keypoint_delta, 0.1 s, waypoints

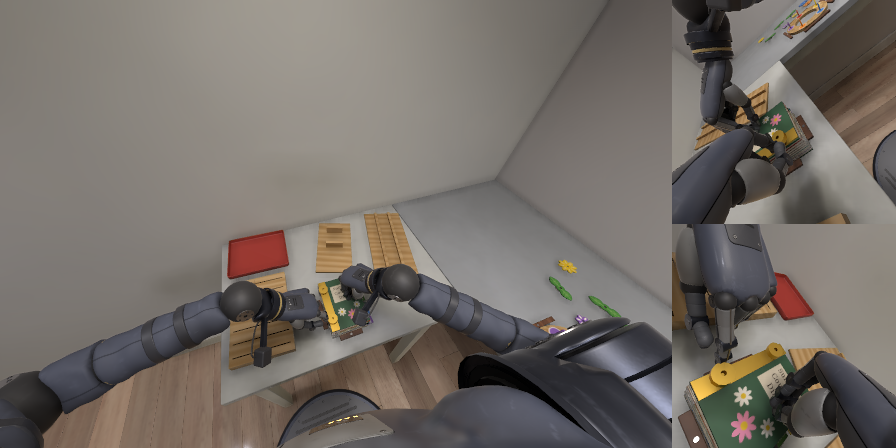R 44 604 280, 0 100 0, -72 0 69, 0, tips 15 43 124, 23 50 125, 7 48 124, -10 43 56, -22 42 51. L -73 604 202, 0 100 0, -94 0 -34, 0, tips 33 -78 95, 17 -96 125, 6 -40 64, -10 -38 58, -22 -37 54. Base. Camera 671, 0 74 68, 100 0 0

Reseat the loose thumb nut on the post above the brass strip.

R503504500500501500500501500t501511496i499494498m499495497r499500501l500500500 L488501499500500499500500498t500500500i515472489m500500500r500500501l500500500 B500500500
